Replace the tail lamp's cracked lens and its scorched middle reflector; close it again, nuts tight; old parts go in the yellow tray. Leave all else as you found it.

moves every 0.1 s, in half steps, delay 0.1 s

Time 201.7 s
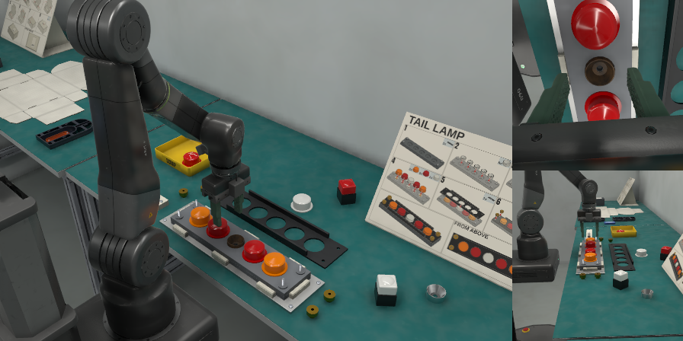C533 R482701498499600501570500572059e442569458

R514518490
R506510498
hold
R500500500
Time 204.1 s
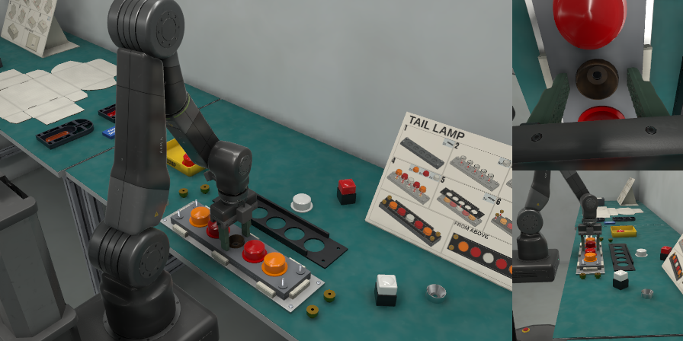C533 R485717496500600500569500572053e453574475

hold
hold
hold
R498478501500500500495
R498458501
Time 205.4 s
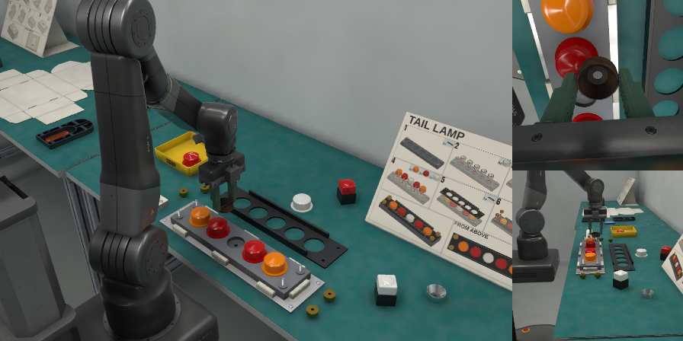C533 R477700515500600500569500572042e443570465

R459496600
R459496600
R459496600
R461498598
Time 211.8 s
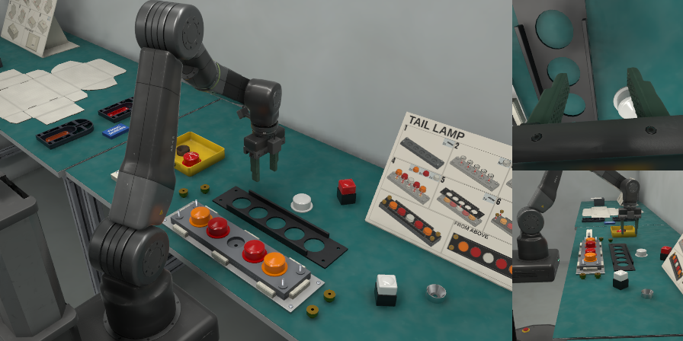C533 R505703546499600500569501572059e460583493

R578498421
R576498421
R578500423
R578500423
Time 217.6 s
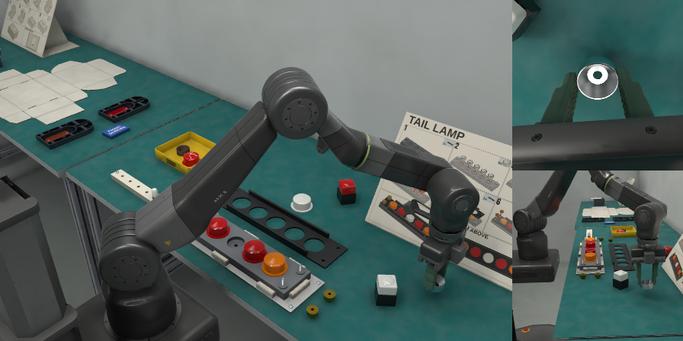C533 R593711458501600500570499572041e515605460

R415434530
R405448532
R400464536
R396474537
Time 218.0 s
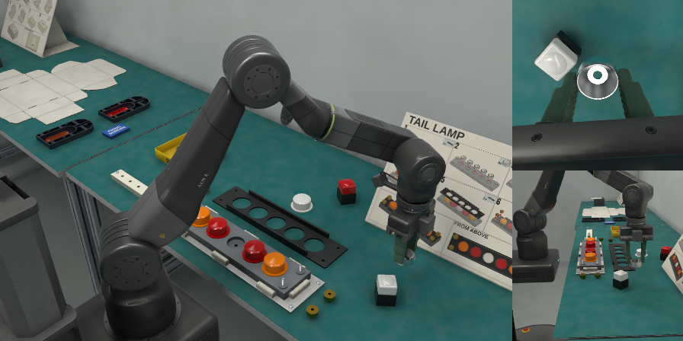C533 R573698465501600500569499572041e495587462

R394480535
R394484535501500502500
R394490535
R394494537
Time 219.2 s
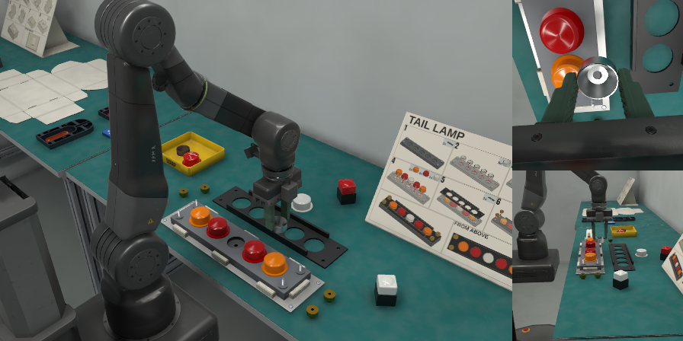C533 R507695488501600500569500572041e451570459

R403512533
R413516530
R438520523
R462520514
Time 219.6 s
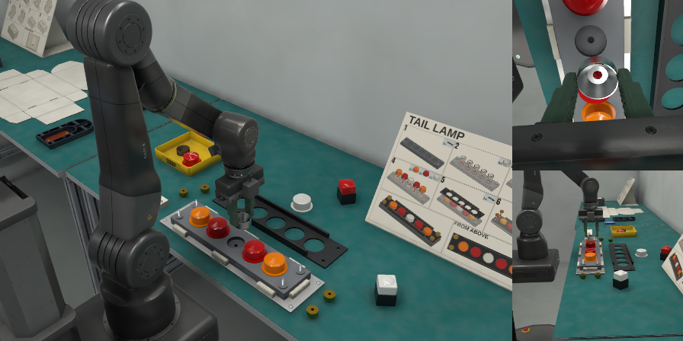C533 R488698495501600500569500572041e442569456

R483516507
hold
R501502502
hold
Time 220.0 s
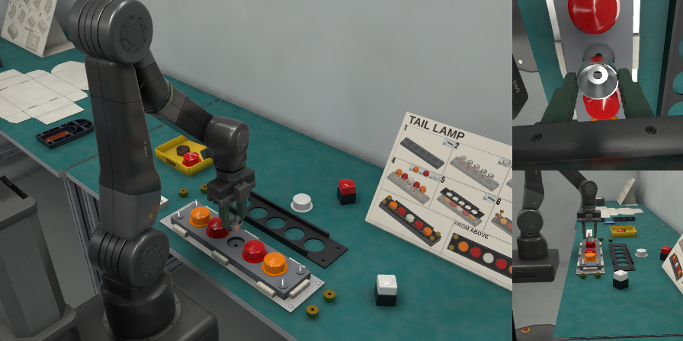C533 R484701496500600500569500572041e442569457

hold
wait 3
R502500499
R504502499
hold
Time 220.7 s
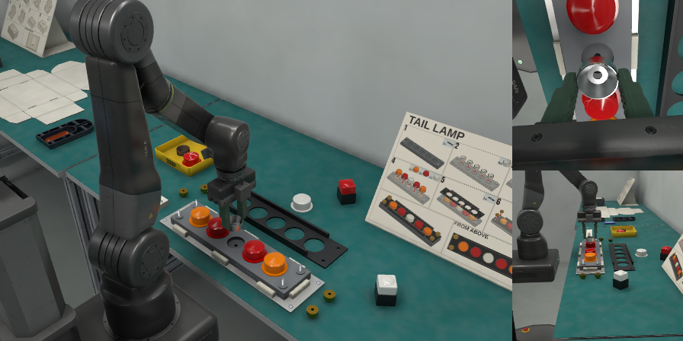C533 R485701497500600500569500572041e443569458

hold
hold
R499518498
R499538498
R499548498
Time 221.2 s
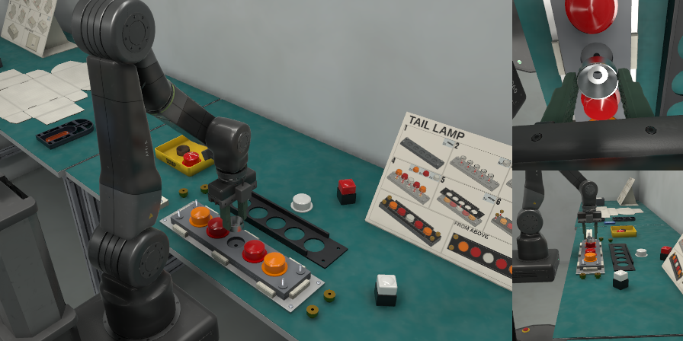C533 R485703496500600500569500572041e444570460

R499546498
R500534500
R500520500
R499514498
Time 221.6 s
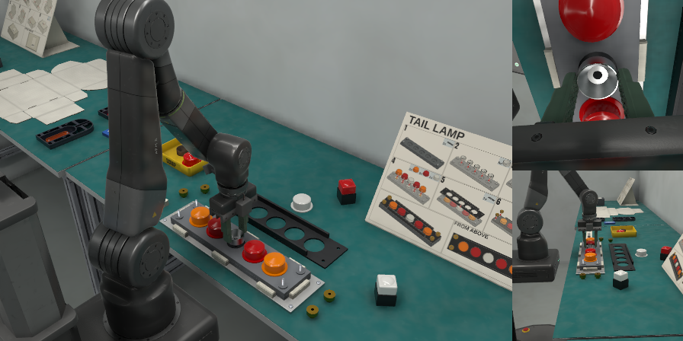C533 R485712496500600500569500572041e450572470

R499514498
R500516500
R500514500
R500508500
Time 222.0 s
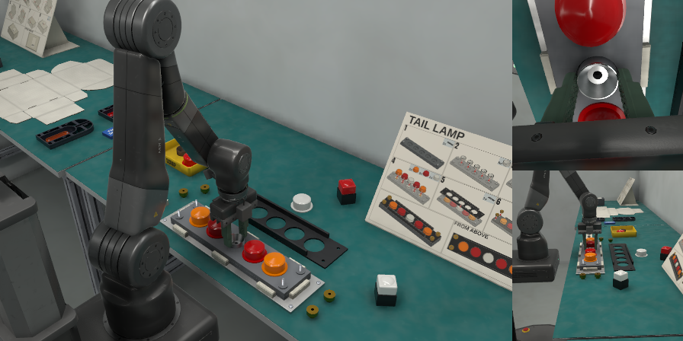C533 R485716496500600500569500572041e452573473

hold
hold
R499502498500500500514
hold
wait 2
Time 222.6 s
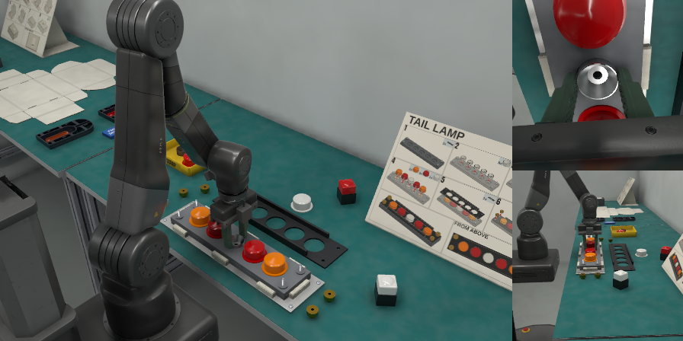C533 R485716496500600500569500572041e453574474

hold
R500500500
R500492500
R498476501
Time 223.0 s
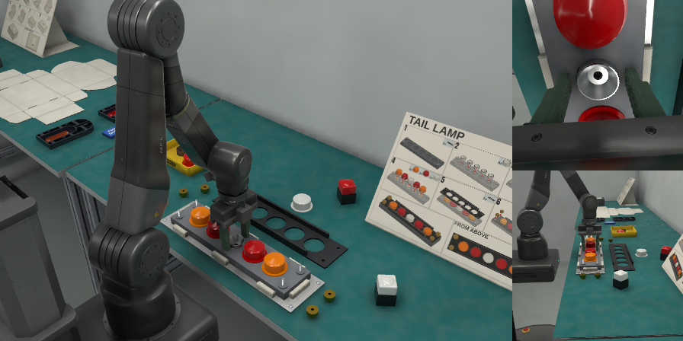C533 R485717496500600500569500572055e453574475

R498464499
R499458498
R488456509500500500495
R467458530
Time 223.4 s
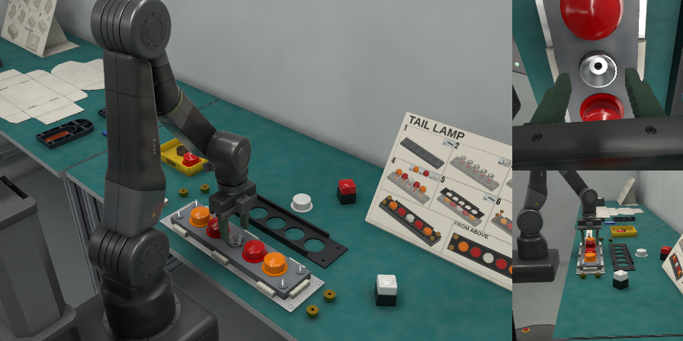C533 R484708497500600500569500572055e446571465

R445466550
R430478563
R422486569501500502495
R418492572
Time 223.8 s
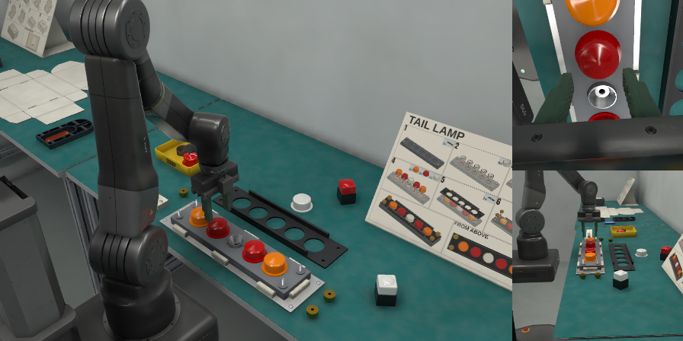C533 R472702508501600500569500572045e441570462

R418496572501500502495
R420500572
R420502572501500502495
R420502572
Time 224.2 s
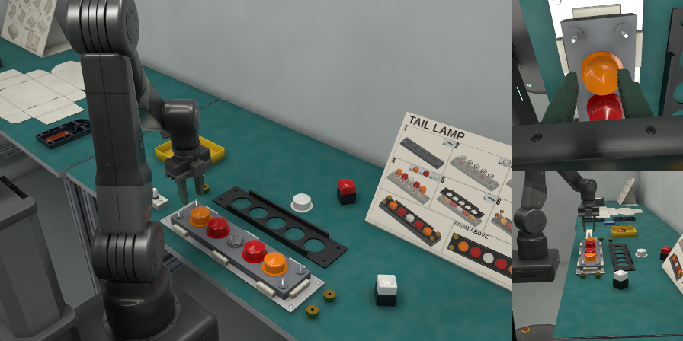C533 R455702523501600500569500572035e437570467

R418504572
R418506572
R423512569
R430518563
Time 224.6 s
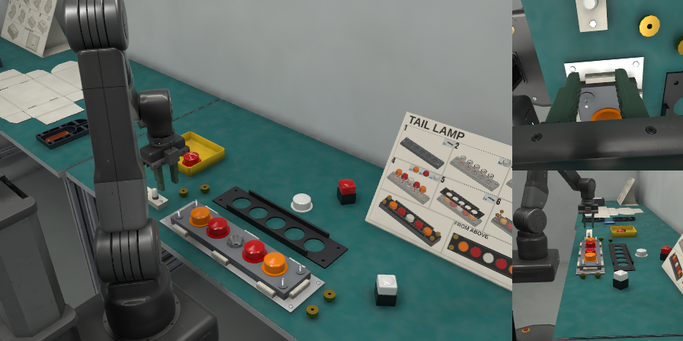C533 R438703539501600500569500572035e431573477

R445522550501500502497
R465524532
R483520515
R497512503
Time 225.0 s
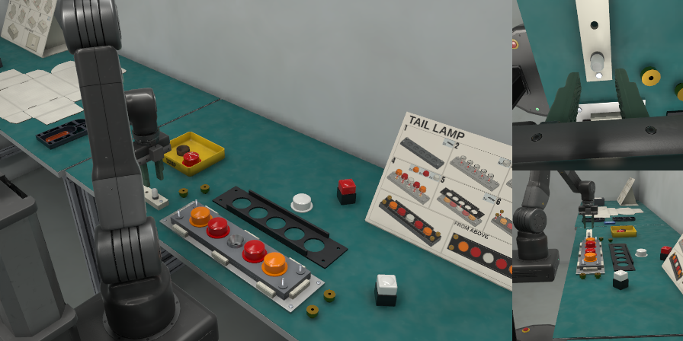C533 R427708548500600500569500572032e425578489

hold
R501500498
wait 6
R501500498
hold
hold
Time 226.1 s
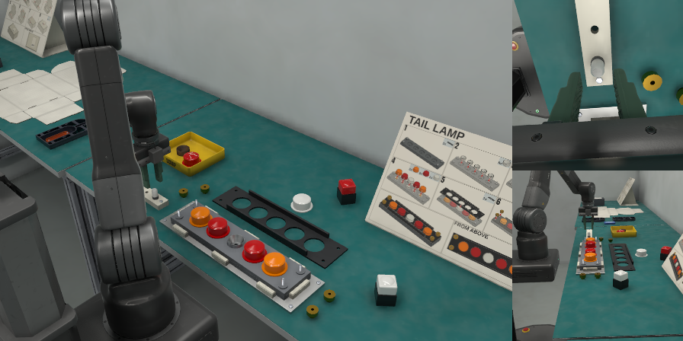C533 R427709548500600500569500572032e425578489

R501498498
hold
R501502498
R501520498
R501536498
R501536498
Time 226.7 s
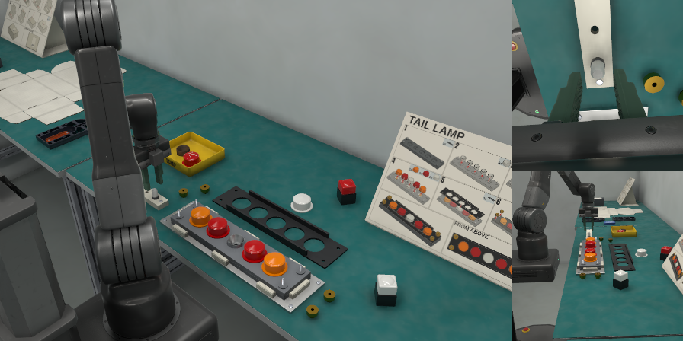C533 R427711548500600500569500572032e425579491

R500522500
R502510499
hold
hold
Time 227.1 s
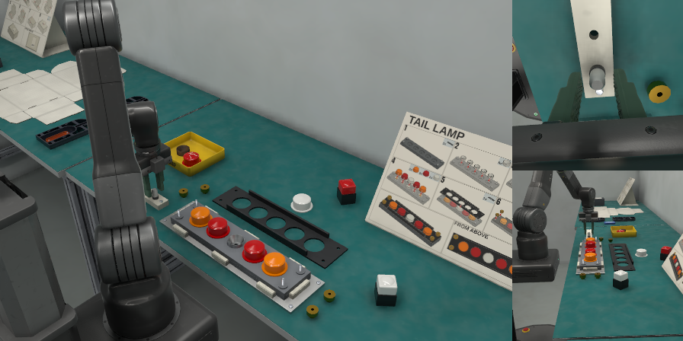C533 R427716548500600500569500572032e424581495

R499498498500500500469
hold
hold
hold
hold
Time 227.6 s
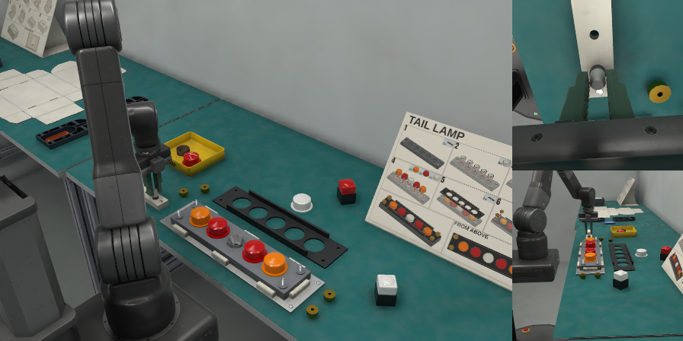C533 R427716548500600500569500572015e424581495

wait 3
R501484498
R501466498
R505448495
R513434488
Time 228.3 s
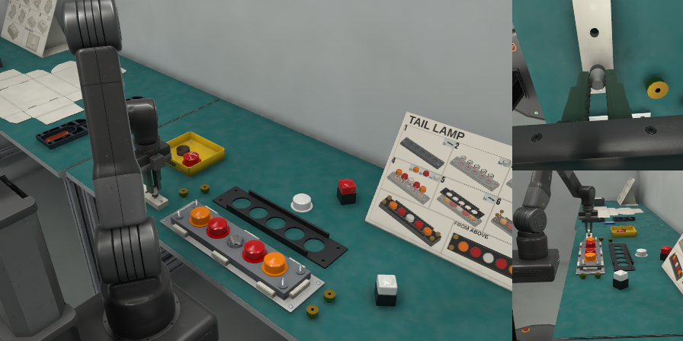C533 R427713548500600500569500572015e424579492

R531424471
R549424453
R567438440
R577456431
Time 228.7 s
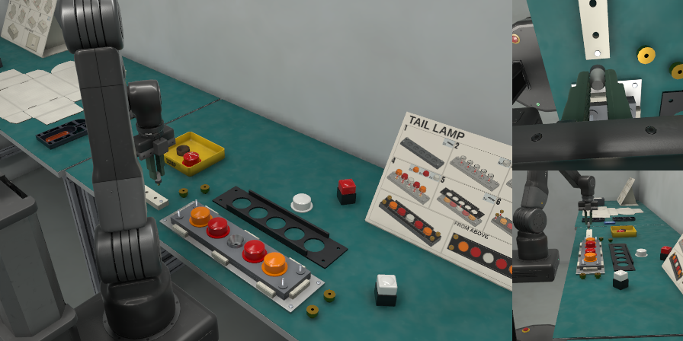C533 R435696541499600500569500572015e432572472

R582474428
R585484423
R587494422
R585498423
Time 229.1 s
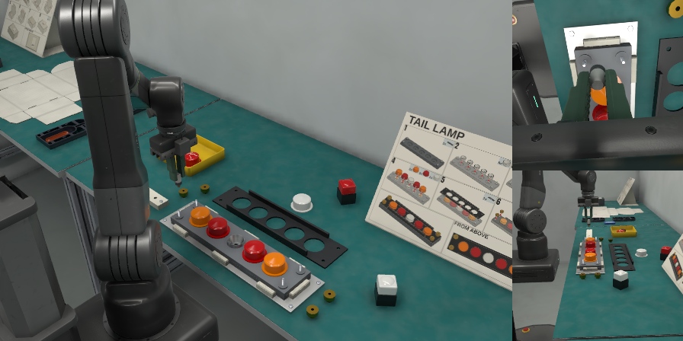C533 R450690527499600500569500572015e435569460

R585502425
R587506424
R587510424
R584514427
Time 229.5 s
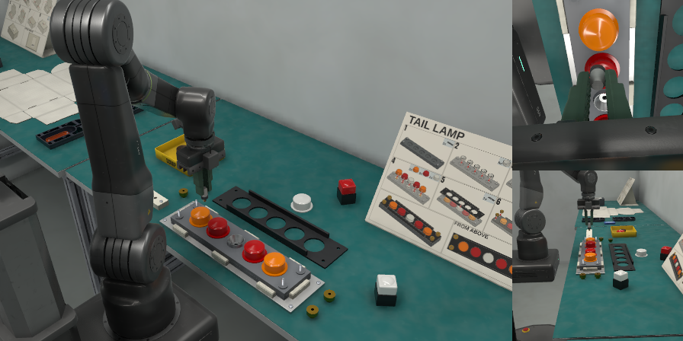C533 R471691509499600500569501572015e437568450

R572524437
R557536449
R533542470
R512542491499500498500
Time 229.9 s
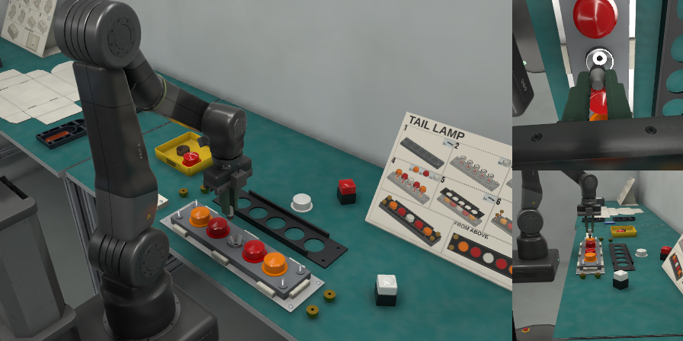C533 R483695497499600500569501572015e440569453

R502534499
R500526500
R500516500
R500508500
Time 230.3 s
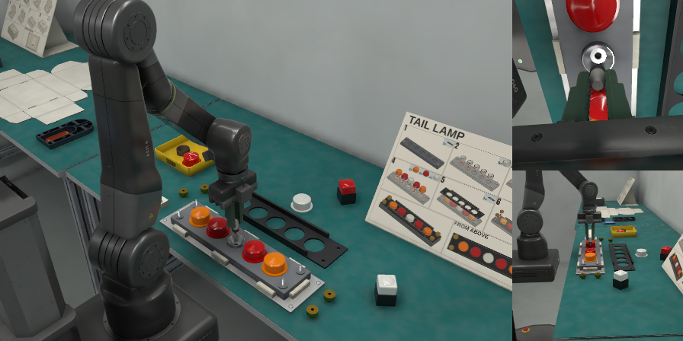C533 R485703496500600500569500572015e444570460

hold
hold
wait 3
R498500501
hold
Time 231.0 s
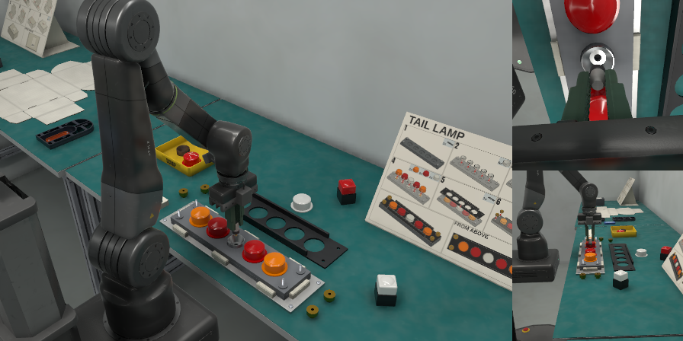C533 R485704496500600500569500572015e445570461

hold
hold
R500522500
R500540500
R500536500
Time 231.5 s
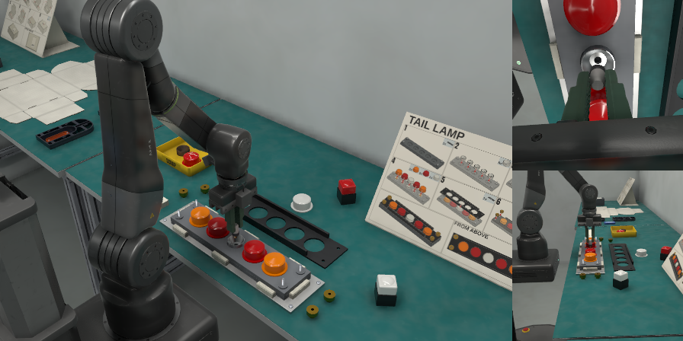C533 R485707496500600500569500572015e446570463

R499522498
R499516498
R499514498
R500508500
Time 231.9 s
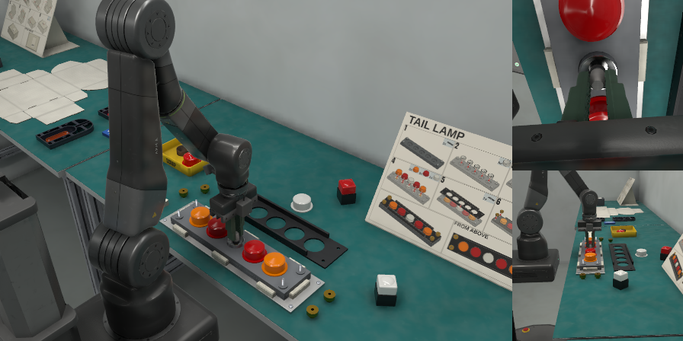C533 R485712496500600500569500572015e450572469

hold
hold
R499508498
R499514498
